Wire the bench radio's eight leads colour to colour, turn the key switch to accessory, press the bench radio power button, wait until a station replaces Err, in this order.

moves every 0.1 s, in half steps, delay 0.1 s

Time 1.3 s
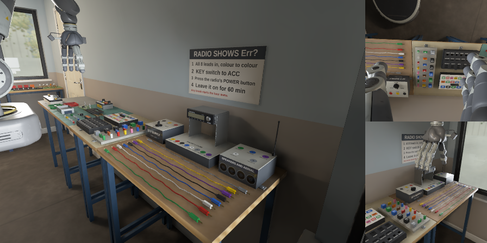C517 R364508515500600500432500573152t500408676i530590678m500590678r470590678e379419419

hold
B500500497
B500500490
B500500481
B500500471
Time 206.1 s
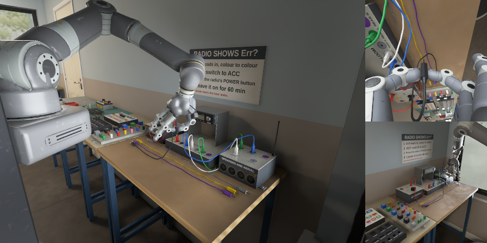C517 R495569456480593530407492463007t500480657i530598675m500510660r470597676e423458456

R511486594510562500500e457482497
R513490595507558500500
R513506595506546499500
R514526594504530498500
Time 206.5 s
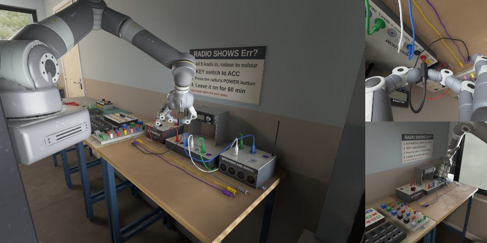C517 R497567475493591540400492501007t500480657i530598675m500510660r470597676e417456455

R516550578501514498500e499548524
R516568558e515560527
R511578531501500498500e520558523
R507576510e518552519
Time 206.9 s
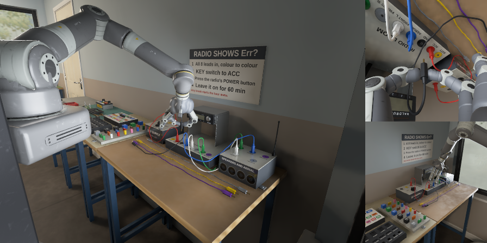C517 R500579491497591541401492511007t500480657i530598675m500510660r470597676e416464459

R504560501e515540514
R500544500e511528509
R501524498e504518505
Re502506501
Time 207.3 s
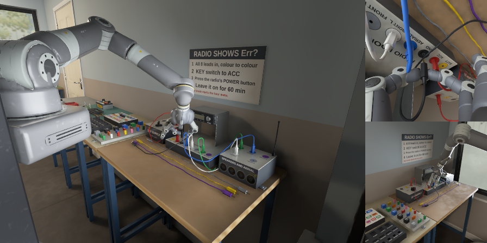C517 R501591492497591541401492511007t500480657i530598675m500510660r470597676e420473462

hold
hold
Rt500505498i500499500m500489493
hold
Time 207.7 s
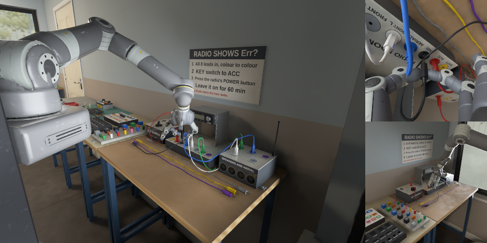C517 R501591492498591541401492511007t500480657i530598675m500510660r470597676e420474463

hold
Ri500498501
hold
hold
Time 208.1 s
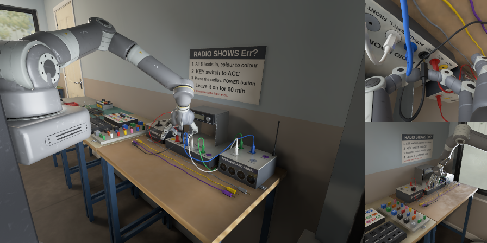C517 R501591492498591541401493511007t500479657i530595676m500510660r470597676e420474463

hold
hold
R506502499
R510506500
R508510499
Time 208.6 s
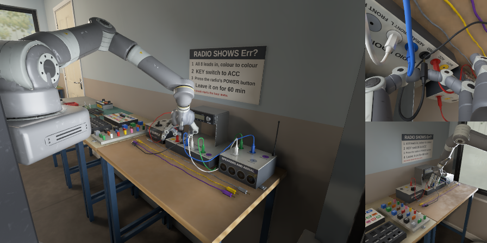C517 R502591492498591541401493511007t500479657i530595677m500510660r470597676e420474463

R502512501
R492508504
R484502505
R478498506
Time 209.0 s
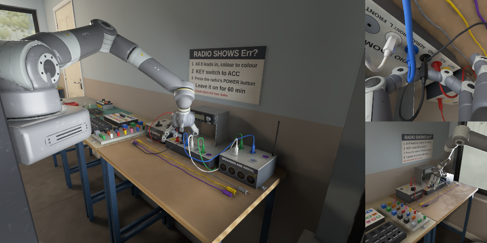C517 R501593492498591541401493511007t500479657i530595677m500510660r470597676e420475463

R478498506
R479500504
R480500503
R486500502
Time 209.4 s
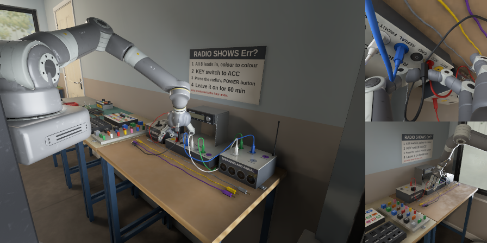C517 R496593493498591541401493511007t500479657i530595677m500510660r470597676e416474463

R496500499
R511498496
R522498494
R526498492
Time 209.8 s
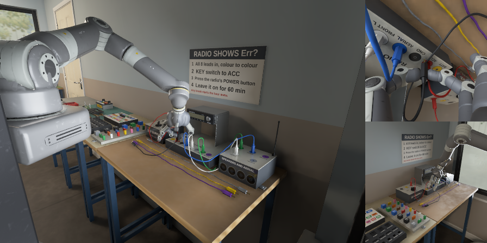C517 R498593493498591541401493511007t500479657i530595677m500510660r470597676e418474463

R520498493
R512496497
R504498498
hold
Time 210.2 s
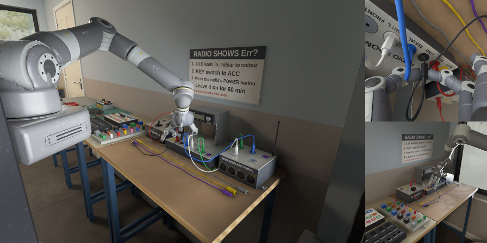C517 R501592492498591541401492511007t500479657i530595677m500510660r470597676e421474463

hold
hold
hold
hold
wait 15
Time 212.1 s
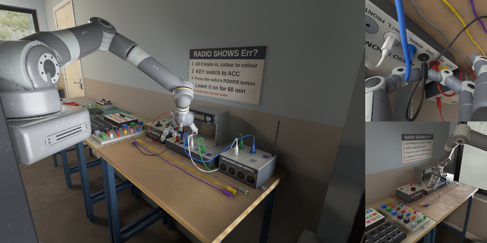C517 R501592492498591541401493511007t500479657i530595677m500510660r470597676e421474463

hold
hold
hold
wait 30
R500496503495502494500
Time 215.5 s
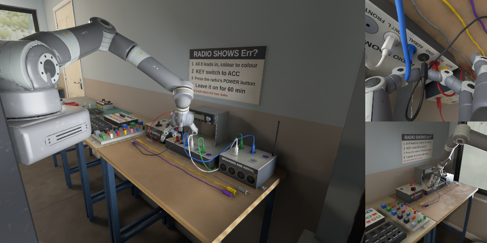C517 R501592492498591541401493511007t500479657i530595677m500510660r470597676e421474463

R499496504491504486500
R498500503
R499504502
R503508500
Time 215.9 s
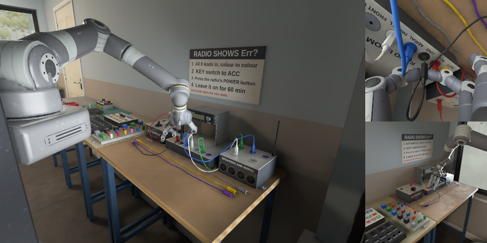C517 R501592492504593537401499513007t500479657i530595677m500510660r470597676e415475463

R501510498
R497510500
R499508502
hold
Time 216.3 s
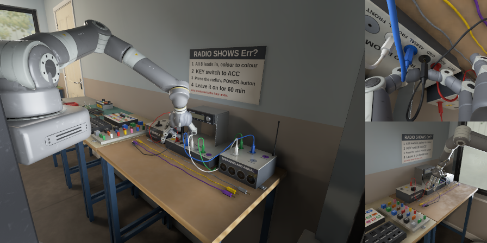C517 R501594492504593538401499513007t500479657i530595677m500510660r470597676e415477464

R500502500
hold
hold
hold
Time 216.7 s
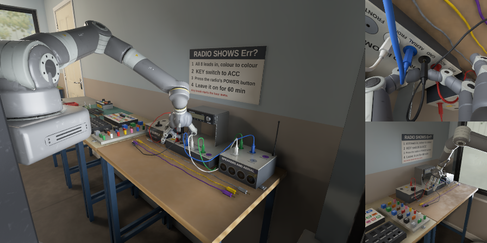C517 R501595492504593538401499513007t500479657i530595677m500510660r470597676e415477464

hold
R498506499t500508496i500502499m500487492r500500499
R500514500t500514493i500504498m500478485r500502498
R501518498t500518490i500503498m500471479r500501499
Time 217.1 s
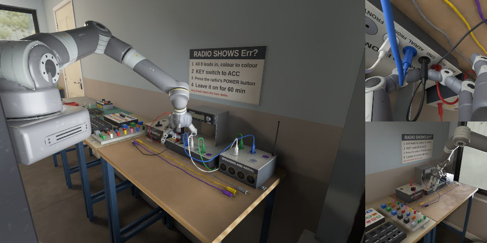C517 R501596492504593538401499513007t500480656i530596676m500510660r470597675e415478464

R501520498i500500499m500471478r500499500
R501518498t500518491i500498501m500470478r500498501
R500524497r500498501
R500530497r500498501
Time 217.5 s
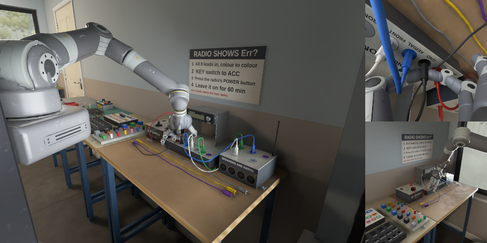C517 R501598492505592538401500513006t500481656i530596675m500511659r470596675e416479464

R500530497
R498526496
hold
hold
R498518496t500510496m500483491
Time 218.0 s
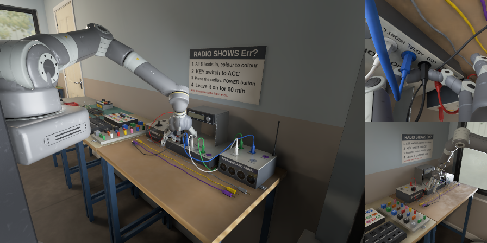C517 R501599492505592538401500513007t500481655i530596676m500511659r470595676e417480464

R498510496t500500501m500499500
R498502496t500498500m500501500
R498492496t500497500m500502500
R496476495t500496500m500503500
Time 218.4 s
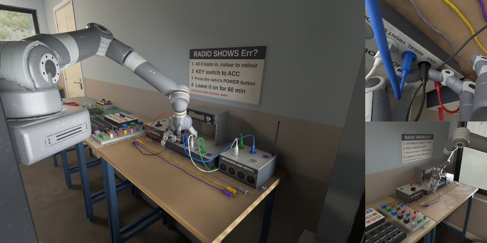C517 R501598492504593537401499513011t500478656i530596676m500512660r470595676e416478464

R496460492t500492502i500508496m500511500r500509496
R493442487t500483502i500517491m500519500r500519490
R489426481t500483509i500517490m500525510r500520488e474452485
R482412474498498499500t500482515i500515490m500520512r500516489
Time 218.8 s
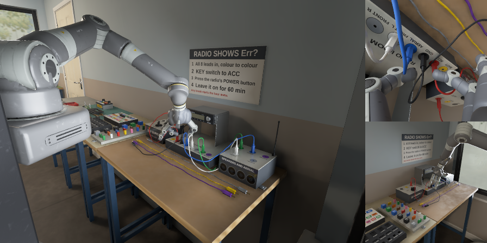C517 R500588490504592538401499513034t500468658i530607670m500526660r470608670e414472462

R473406469t500490510i500511491m500513510r500512490
R451420478496490499500i500511491r500509493
R426444491491480498500t500498501r500506495e428460475
R400476506485472496500t500498501i500505496e409484481
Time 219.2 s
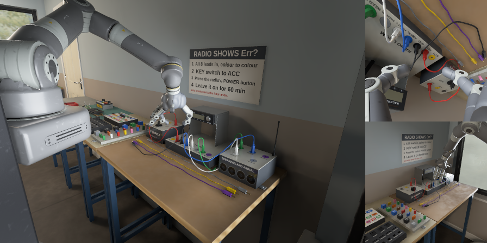C517 R489568484503594535400501505065t500455670i530622659m500543672r470624658e400456455

R384500517481464495500t500501499e403500481
R381520524481458495500t500502499e407514484
R385534525479456494500e411526488
R387546526479454494500e416536488
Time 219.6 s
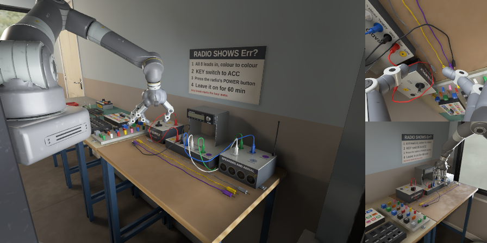C517 R463572488499598522403504475065t500455670i530625657m500543672r470624657e379459452

R387552529479454494500e423542489
R391554530479456494500e431544488
R396556531481458495500e437548487
R410566539485466496500e452556496
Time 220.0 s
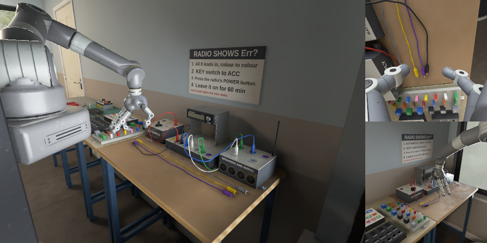C517 R441582494499600507416503446064t500455670i530625657m500543672r470624657e366466449

R425576548490476497500e471560505
R445574549496486499500e489556511
R463562542499492502500e497548513
R482534524e501526508
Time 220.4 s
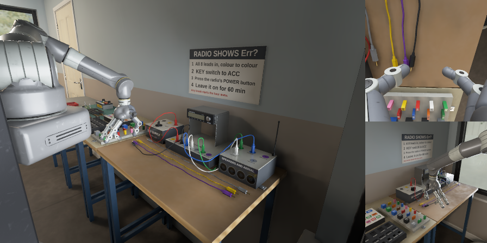C517 R426598504500600500426500433064t500455670i530625657m500543672r470624657e358479450

Re499508502
hold
hold
hold
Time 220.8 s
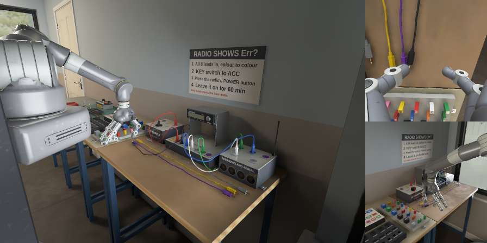C517 R425601505500600500427500432064t500455670i530625657m500543672r470624657e358483451

hold
R516514489500516500500
R529528479500530500500
R525534481500526500500
R514532488500516500500
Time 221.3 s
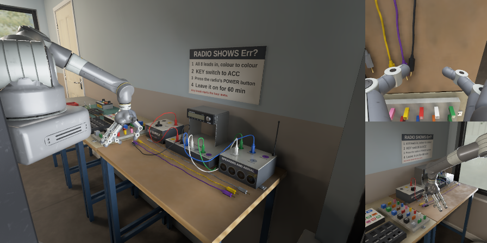C517 R429605503500600500418500443064t500455670i530625657m500543672r470624657e361485453

R505526494
R498518496
R486508492501494498500
R474502488500488500500
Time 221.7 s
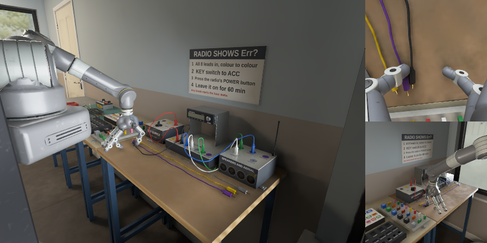C517 R429609501500600500415500447064t500455670i530625657m500543672r470624657e360487453

R467502484500486500500
R465502483500486500500
R469500484499486502500
R476500489499488502500
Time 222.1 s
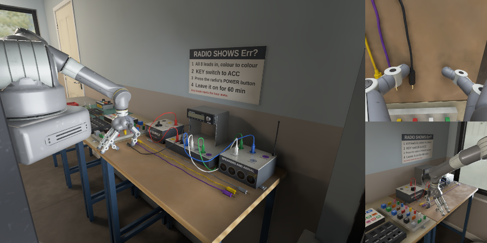C517 R422610498500600501421501438063t500455670i530625657m500542672r470624657e355486449

R490498497
R502496504498498499500
R505496506
R503498502500500500500
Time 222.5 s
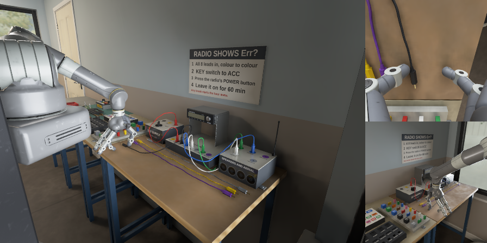C517 R420609498500600500424500435064t500455670i530625657m500542672r470624657e354485449

hold
hold
R497500510500494500500t500502498m500496494
R494502518500490500500t500505492m500495492
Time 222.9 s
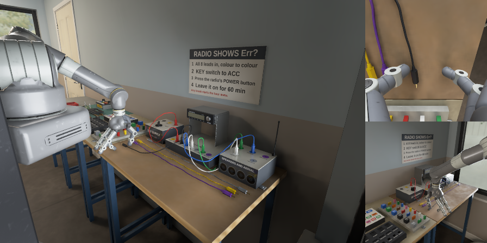C517 R421609498500600500425500434064t500455670i530625657m500542672r470624657e354485449

R494502518500488500500t500505492m500495492
R497500513500488500500m500496493
R500502510500492500500t500501497m500496496
R502508507500494500500t500501498m500495498
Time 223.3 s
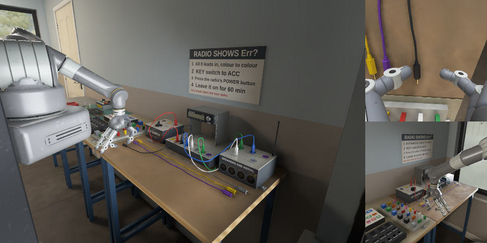C517 R420609502500600500431500428050t500462662i530625657m500535662r470624657e355487450

R503510502t500501497m500496499
R505508504t500502497m500495499
R504506505t500503499m500494500
R504508505t500504500m500495500
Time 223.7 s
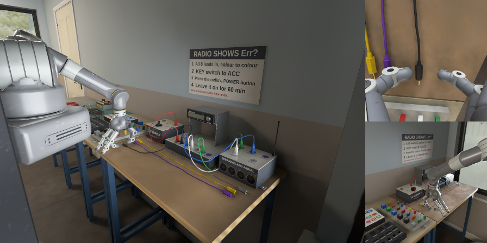C517 R421611503500600500432500427043t500463657i530625657m500530660r470624657e356488451

R505508504m500495500
R505506504t500503500m500495500
R503504502t500506500m500495500
R503504502t500506500m500495500
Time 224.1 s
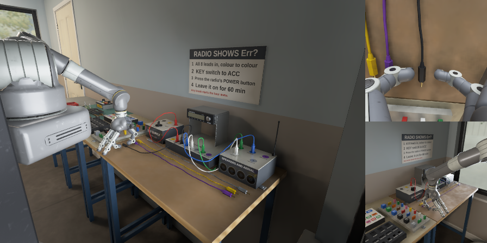C517 R421613504500600500432500427033t500467658i530625657m500524660r470624657e357489452

R503504502m500495500
R504502505t500504500m500495500
Rt500504500m500495500
R503502502t500504500m500495500
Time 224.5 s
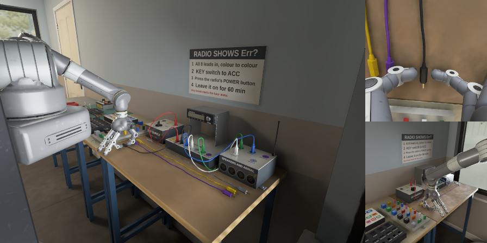C517 R422613504500600500432500427023t500472658i530625657m500519660r470624657e358490452

R503502502t500505500m500495500
R503500502t500505500m500495500
Rt500505500m500495500
R502502501t500505500m500495500
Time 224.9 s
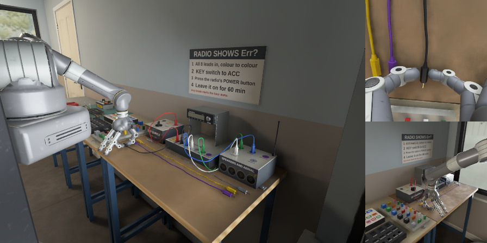C517 R423613505501600500432500427013t500477658i530625657m500513660r470624657e358490452

Rt500500499m500499499
Rt500501499i500498502m500496498r500498502
R501502498t500502498i500495504m500495497r500493506
R500498497t500503499i500494505m500494498r500493506
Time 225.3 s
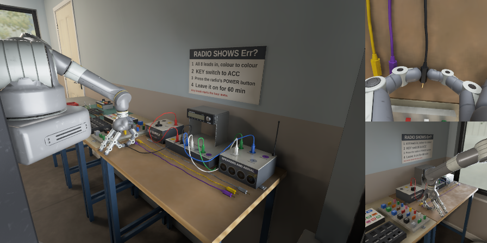C517 R423613505500600500432500427010t500479658i530624658m500511660r470623658e358490453

R495494494t500504499i500494505r500492506
R487490487500498500500i500492506r500492506
R477488477500496500500t500504499i500493505r500493505
R464484462500494500500t500504499i500494504m500495498r500493505
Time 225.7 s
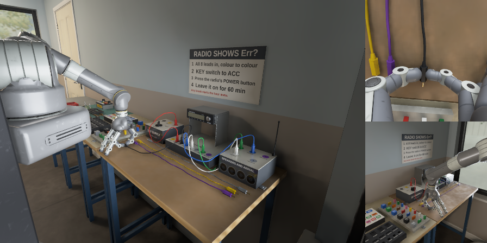C517 R421612504500600500432500426006t500480658i530617663m500509660r470615664e357489451

R454484445500492500500t500504498i500494504m500494497r500493504
R453490426500490500500t500505498i500492505m500493497r500493504e448476453
R456498416500488500500i500492505m500492496r500493504e448480450
R461502420500490500500t500506498i500492505r500492504e455482453
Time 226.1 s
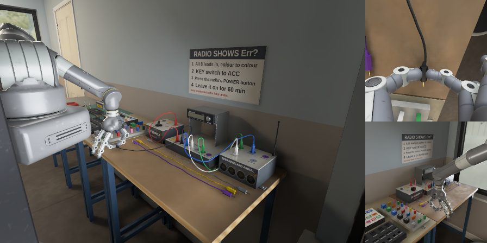C517 R411609489500600501438501422005t500481658i530607670m500509660r470606670e344482440

R463502434497492500500i500492504m500491495r500492504e465486460
R470504470r500493504
R476506505500498500500i500495502
R480508523i500496502r500497502
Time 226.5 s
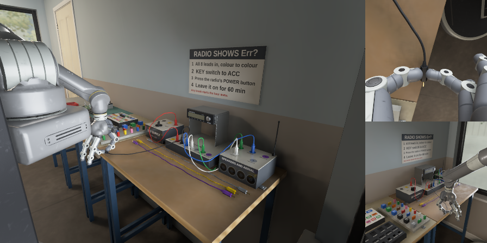C517 R403610479500600500442501419005t500481658i530598675m500509661r470597675e339480434

R482510527
R489512517
R496514509499500502500
R498510503
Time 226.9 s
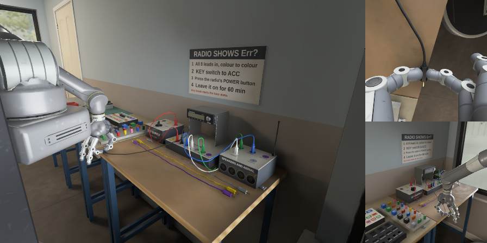C517 R400612483500600500442500418005t500481658i530595676m500509660r470595676e339482435

hold
hold
Rt500502499m500495498
R497504500t500500501m500499500
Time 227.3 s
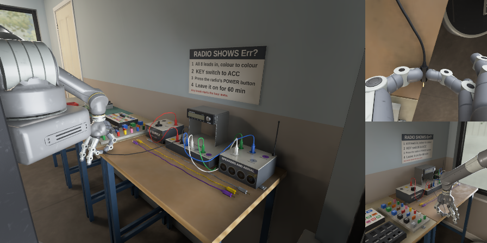C517 R400612483500600500442500418005t500481658i530595676m500509660r470595676e340482435

R496504499501500498500t500498500m500501500
R496506499506500495500t500497500m500503500
R497508498514500491500t500496500m500505500
R498510496522500484500t500496500i500508496m500509500r500508496e453522449
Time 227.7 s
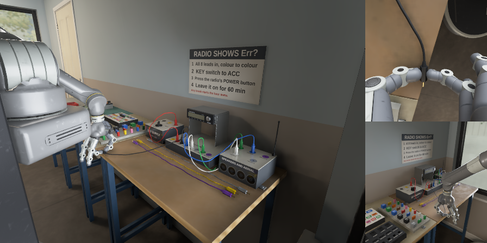C517 R400613483504600505442506419010t500478658i530595676m500512660r470595676e336482432

R499510494530500477500t500496500i500517491r500517491e438536427
R502510494534500476500i500523486r500517490e433550413
R505510496533500477500i500516489m500501500r500514490e444556419
R507506498527500481500t500498502i500512491r500510493e454554425
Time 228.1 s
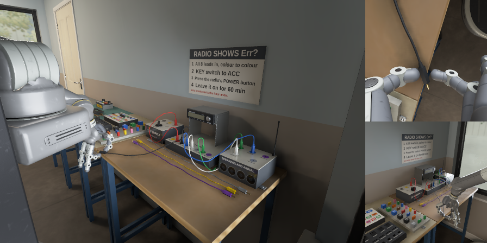C517 R400615483520594528446534423020t500476656i530616664m500519660r470612667e323492415

R506504499516500489500i500508493r500512491
hold
Ri500502498
Rt500500502i500505496r500502498
